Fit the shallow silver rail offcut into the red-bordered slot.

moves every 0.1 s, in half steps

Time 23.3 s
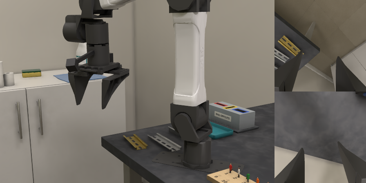C513 R683555437498600500410499544075 L475557475501600499410501543075

L500500500500500500480
L514500494494492500500
L536498485486480500500
L562498479478464501500
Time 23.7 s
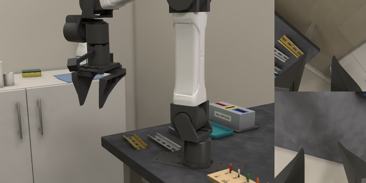C513 R683555437498600500410499544075 L476557476501600498408501540055

L587500474474454501500
L605502470472446501500
L613504471472440505500
L615506475472438507500
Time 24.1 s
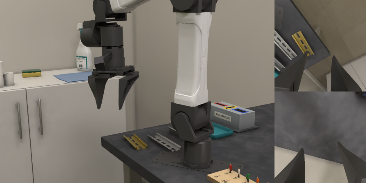C513 R683555437498600500410499544075 L489558474503599487403506522055

L620512483472436507500
L622518487472436505500
L626524489472436501500
L620528493474436501500
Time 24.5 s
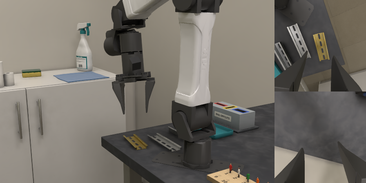C513 R683555437498600500410499544075 L504561474506597477400506499055

L608536499478436501500
L596540502480436502500
L584544502478438503500
L564544501478442503500
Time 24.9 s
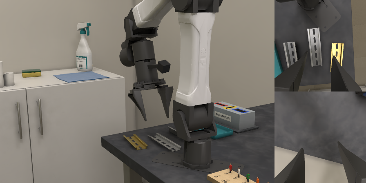C513 R683555437498600500410499544075 L516565474512595470403505478055

L544540499480446500500
L526534497484454500500
L514526498488466500500
L508520498492476500500
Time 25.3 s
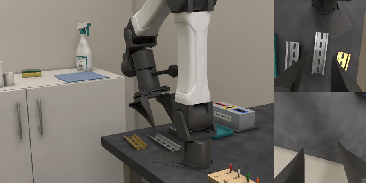C513 R683555437498600500410499544075 L520569473518592465410502457055

L504514498494484500500
hold
L504510498
hold
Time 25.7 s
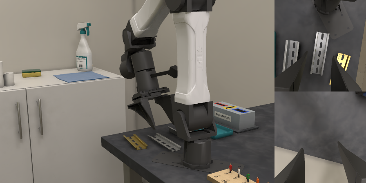C513 R683555437498600500410499544075 L520570473519592465411501454055

L500524502494494504500
L496548506490496512500
L494566506488496514500
L496574504486498514500
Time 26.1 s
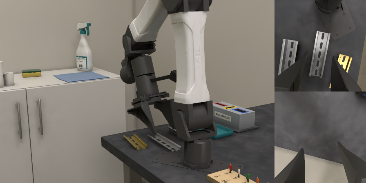C513 R683555437498600500410499544075 L520574474517590461412497453055

L498566502488500510500
L498550500492500506500
L498536498
L498522496496500504500
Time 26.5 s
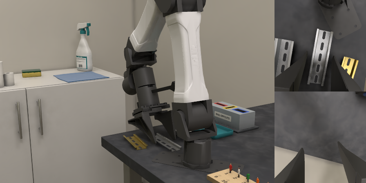C513 R683555437498600500410499544075 L520580474516589458412493454055

hold
L500512496
L500510496496500502460
L502510494496500502460
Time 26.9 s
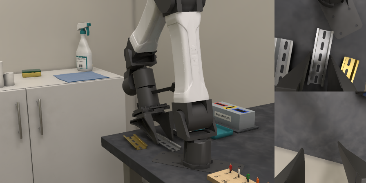C513 R683555437498600500410499544075 L520580474515589458412493453034

L500510494496500502460
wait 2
L500490494498500502500
L500462492500500504500
L498434494508500508500
L494408498520500514500
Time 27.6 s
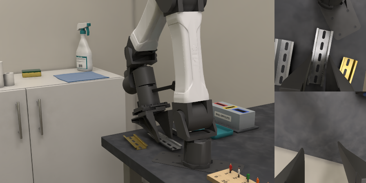C513 R683555437498600500410499544075 L521578474515590459412493453034

L492406504526500515500
L492426504
hold
hold
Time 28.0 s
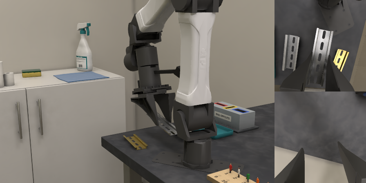C513 R683555437498600500410499544075 L520569475509595470412493452034

L498488494498502500500
L500484498508506494500
L504476502518514488500
L512464510530524481500
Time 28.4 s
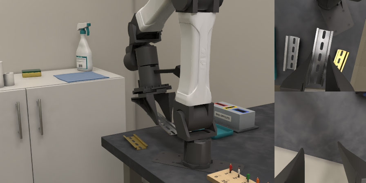C513 R683555437498600500410499544075 L520568475510595472411496454034

L522454517540532479500
L533450527546538479500
L541448537550540479500
L543452553552540481500
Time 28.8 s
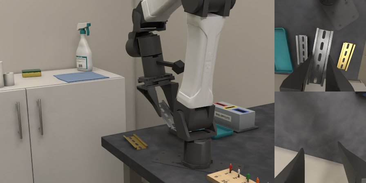C513 R683555437498600500410499544075 L523563478514598489406510468034

L546456565554540483500
L548456573556538485500
L554456581558538485500
L558454589560538485500
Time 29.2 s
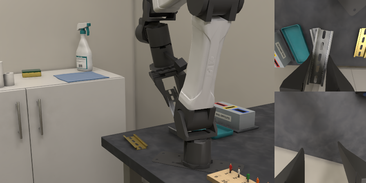C513 R683555437498600500410499544075 L529559485519598507403520487034

L564454595560540485500
L568454598560540483500
L572454600560540483500
L572452598560538483500
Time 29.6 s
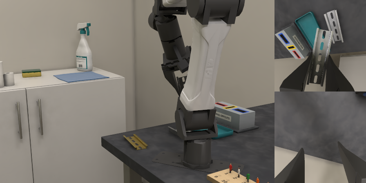C513 R683555437498600500410499544075 L538555495528593523404527509034

L574450596560538483500
L578454590560538483500
L580462584556540483500
L578470584554540483500
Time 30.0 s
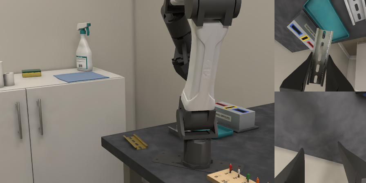C513 R683555437498600500410499544075 L547551505539585536409529531034

L574480582552540483500
L572486580550540481500
L570490574550542481500
L572490570550544481500
